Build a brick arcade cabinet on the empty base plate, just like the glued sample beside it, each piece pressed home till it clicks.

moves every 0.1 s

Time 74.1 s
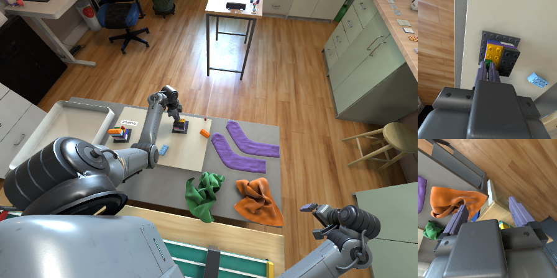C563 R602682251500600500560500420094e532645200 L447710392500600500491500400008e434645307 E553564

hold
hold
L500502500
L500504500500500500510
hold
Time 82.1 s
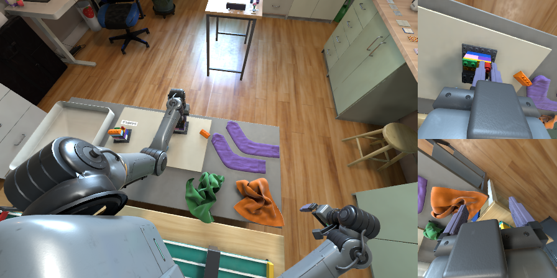C563 R602683252500600500560500420094e532645200 L457711391500600500600500491014e442647301 E553564

L500498500
L500497500
L500497501
hold
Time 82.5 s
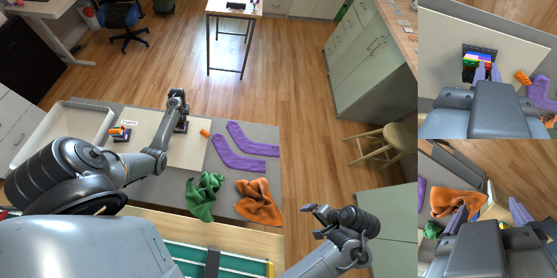C563 R602682251500600500560500420094e532645200 L457710391500600500600500491014e442647302 E553564

hold
hold
L500501500
L500503500500500500510
L500502500500500500509
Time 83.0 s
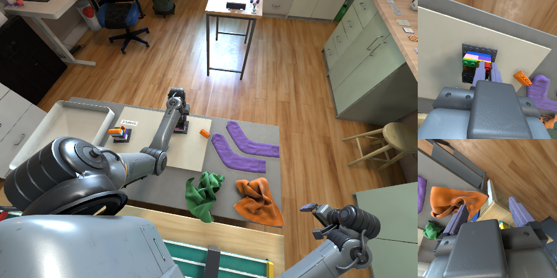C563 R602683251500600500560500420094e532645200 L457710391500600500600500491014e442647302 E553564

L500501500
hold
hold
hold
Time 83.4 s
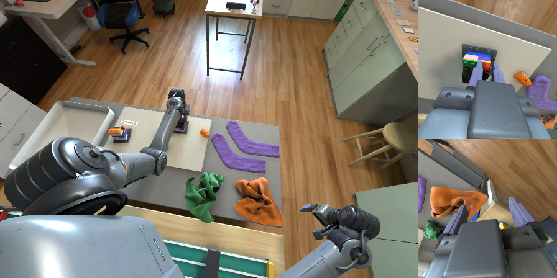C563 R602683251500600500560500420094e532645200 L457711391500600500600500491023e442647302 E553564

L500498500
L499487499
L498478497500498500500
L493482488500492500500
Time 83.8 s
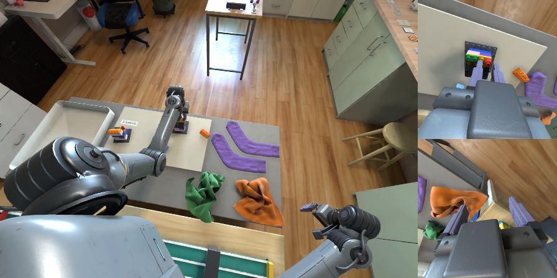C563 R602683251500600500560500420094e532645200 L456704390500600501600500494023e441647301 E553564

L488491479499486500540
L485498475499483500540
L485500476500482500540
L485502477500481500540
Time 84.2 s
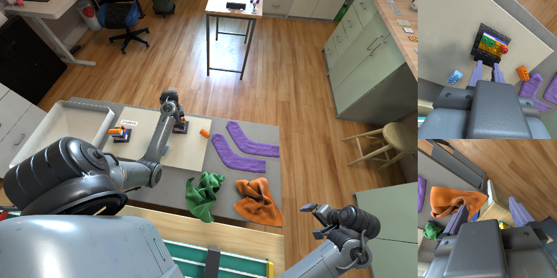C563 R602683251500600500560500420094e532645200 L450703379500600500598500520031e437650291 E553564

L485503477500481500540
L486503477500481500539
L486504476499481500500
L485504476499482500500
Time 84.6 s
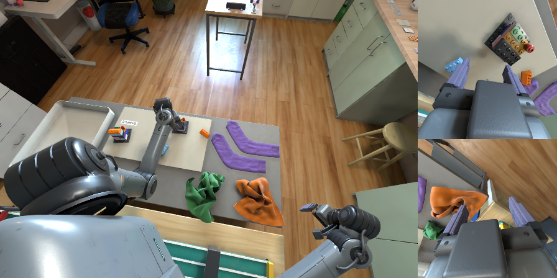C563 R602683251500600500560500420094e532645200 L443705369500600500588500548077e434652281 E553564

L485505477500482500500
L485506477500481501500
L486506477500481501500
L486507477500482500500
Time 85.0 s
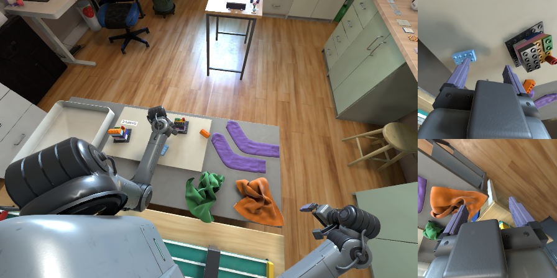C563 R602683251500600500560500420094e532645200 L437707358500600500570500571077e430653271 E553564

L486508477500482500500
L487509478500482500500
L487511479500482500500
L488513481499484500500
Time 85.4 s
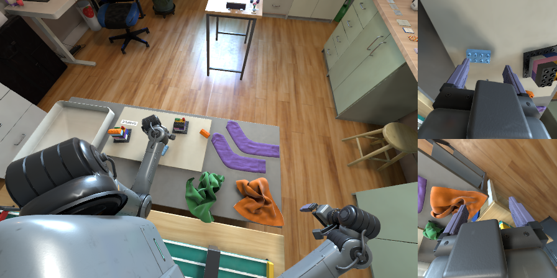C563 R602683251500600500560500420094e532645200 L431711350500600500551500586077e431653262 E553564

L490513484499488500500
L494511490500494500500
L497509495
L499507498
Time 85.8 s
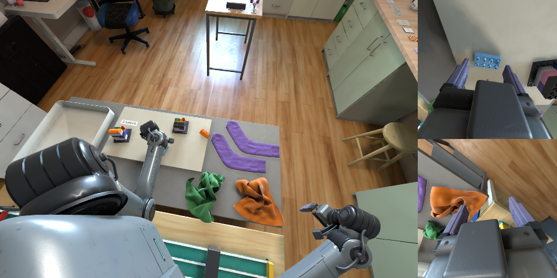C563 R602683251500600500560500420094e532645200 L428716345500600500541500591077e435652258 E553564

L499504500
hold
hold
L501500500
hold
